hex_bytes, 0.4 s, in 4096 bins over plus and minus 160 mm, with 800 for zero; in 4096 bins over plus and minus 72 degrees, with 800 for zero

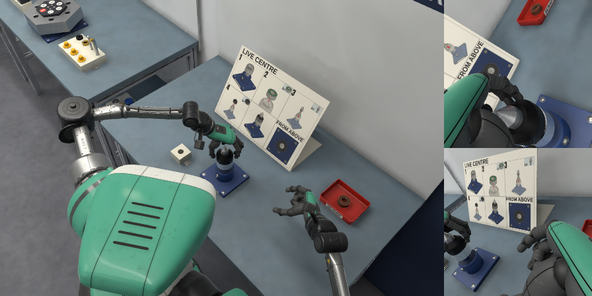R 177 970 573, -69 57 44, 55 1 84, 43, tips 15 7 124, 15 86 125, 6 44 74, -10 40 66, -21 39 59. L 7 1037 791, -1 100 0, -100 -1 -10, 62, tips 15 -8 124, 24 -85 125, 6 -85 125, -10 -40 66, -21 -39 59. Base. Camera 1170, 0 78 62, 100 0 0

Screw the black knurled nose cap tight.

8008008008008008008D28008008008008008008008008008008008008008008007FF8027F57FE80338D5B1800800800800800800800800800800800800800800800800800800
